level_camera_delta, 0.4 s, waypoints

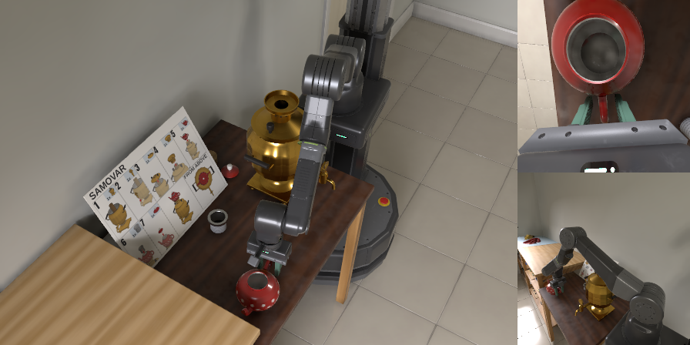R 27 1389 945, 0 100 0, -92 0 38, 40. Camera 1429, 0 73 69, 100 0 0

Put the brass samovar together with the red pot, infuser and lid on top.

R500504500499500500460
